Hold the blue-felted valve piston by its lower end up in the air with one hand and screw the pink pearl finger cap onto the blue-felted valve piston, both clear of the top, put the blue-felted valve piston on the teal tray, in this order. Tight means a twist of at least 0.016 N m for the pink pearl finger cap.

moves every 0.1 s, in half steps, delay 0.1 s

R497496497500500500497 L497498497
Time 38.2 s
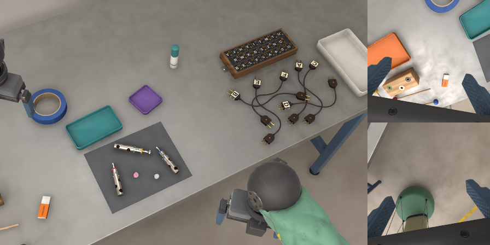C560 R552733321500600500598500478110e615696212 L413749396500600500598500479110e314710318

R498500501503506501500 L506500498500498500500
R500504504504516500490 L517504495502496499492
R502514510508532503500 L542512491503490501500
R503524518514552507490 L564522487503484503492
R508534525520570511500e507518495 L588532486506480504500e574508529
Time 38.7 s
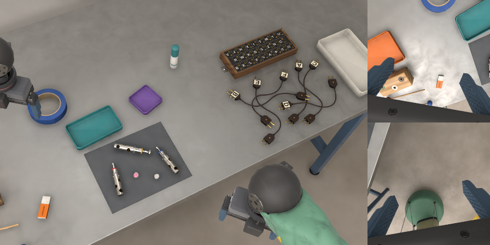C560 R553736322498600505592503461091e615697211 L420752395499600501599501484094e317711319

R511540530522580515490e508518492 L599536483506476504493e585508531
R512542532521586519500e509524490 L607538480508474503500e596512535
R510544533521588524490e508528492 L608540482508474503492e596516530
R507540532521586528500e508530492 L606538483507476501500e602518530
R507540532521584532490e508530492 L605538481507476501492e602516524
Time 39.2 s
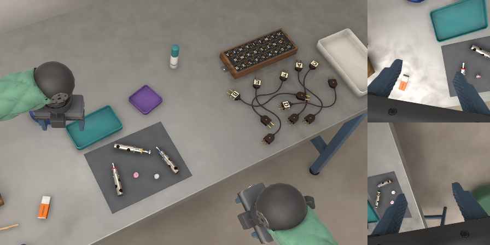C560 R556748332493596527536527411070e618703206 L448763391494600506600506508079e337712327

R508540534520584537500e508530492 L605538481509474500500
R510542533519584540490e508532492 L607540480510474502492
R509540531519580544500e507536495 L605540481509474500500
R509540531519578549490e504532498 L606538483509476500493
R510540533517576554500 L608538482509476500500
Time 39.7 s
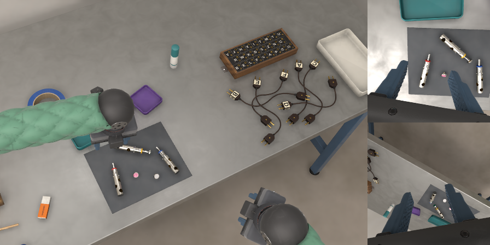C560 R559760341489586550452539421041e621711200 L478774387490599512595506532056e362715331

R510540533516572556493 L608538482509474500492
R508536529514566553500 L605538481511474500500
R507530525513556549497 L605538481511476500494e629528486
R503522518510542539500 L597534482511478500500e622524480
R503514512507528525500 L589530483508480499500e616526476
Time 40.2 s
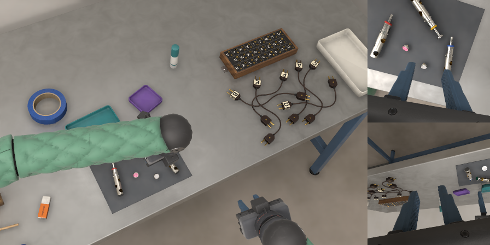C560 R562771349486573567405509470030e623719197 L508786382485597517584503554042e393720331

R500504504504516514500 L567524488508484499500
R496500502 L543514493506490499500
L522504495504494498500
L506498498501498497497
L497496499500500500497
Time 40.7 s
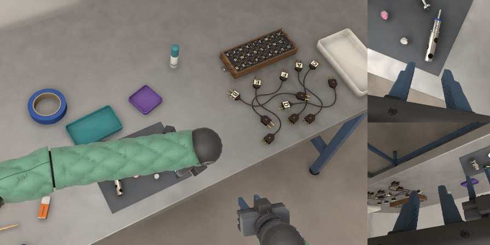C560 R563773351486570570402500480030e623721197 L522791380484597520578500563042e410724327

L497496497500500500497
hold
R499496498
hold
hold
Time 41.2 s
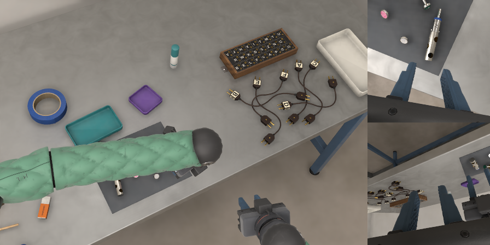C560 R563772351486570570402501480030e623721197 L522791380484597520578500563039e411724327

hold
hold
R497496497
R494494496 L497494497
hold
R495494498 L495494498
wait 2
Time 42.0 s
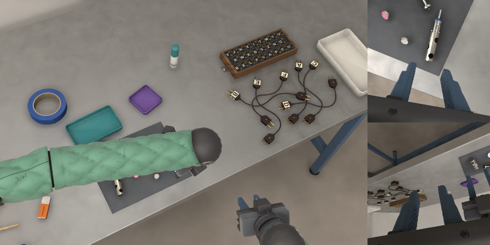C560 R562772350486570570402501480030e623721197 L521791380484597520578500563039e410724327

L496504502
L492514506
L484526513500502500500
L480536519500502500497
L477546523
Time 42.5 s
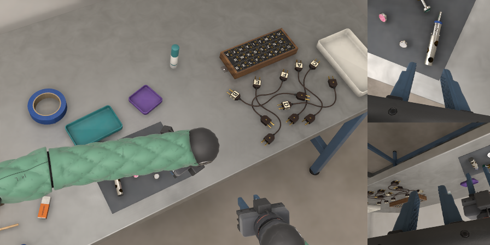C560 R562772350486570570402501480030e623721197 L520794382484597520578500563039e409726327

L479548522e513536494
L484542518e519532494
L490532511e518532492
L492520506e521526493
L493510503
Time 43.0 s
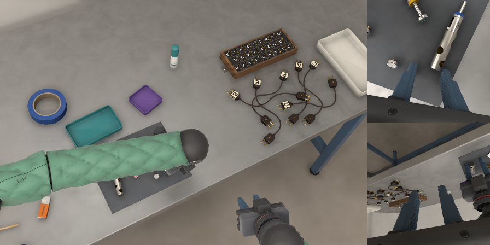C560 R562772350486570570402501480030e623722197 L516806387484597520578500562036e408732327

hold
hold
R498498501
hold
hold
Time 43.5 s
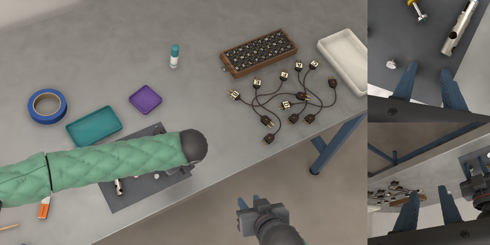C560 R562772350486570570402501480030e623722198 L516806387484597520578500562036e408732327

L494504501
R497496499 L496494500503502501500
L496478502503504501500
L496460506502508499503
L492450517500516500503
R496494495 L489456529501522502500
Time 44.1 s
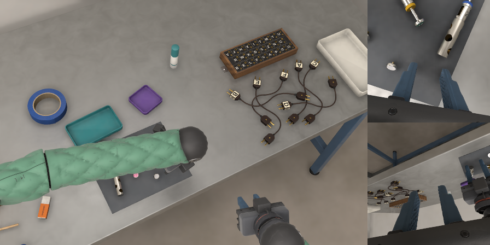C560 R562772351486570570402500480030e623722197 L516803389485597521580500560039e407730328

L484476539502524499500
L484500544502524499500e514510496
L485524535500518500500
L491532524500510500497
R498496496 L490534513
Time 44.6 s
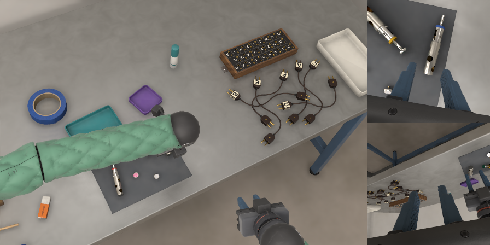C560 R562772350486570570402501480030e623722197 L512800398489596524591500542039e405729328

R498496496 L494528507
L494518502
L496508500
L496506500
hold
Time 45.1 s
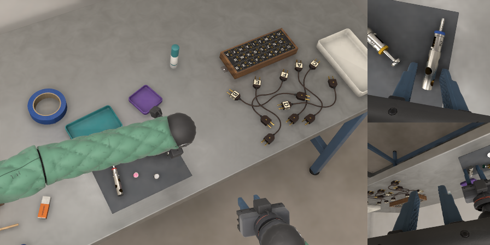C560 R562772350486570570402501480030e623722197 L511806401489596524591500541035e406733328

hold
L496504500
L496502500500500500464
L496500500
hold
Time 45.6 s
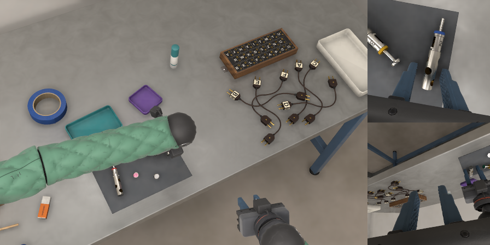C560 R562772350486570570402501480030e623722197 L512806401489597524591500541033e406733328

hold
hold
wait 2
L495492498
R496496500 L495482498
R486500502 L496462495501502497500
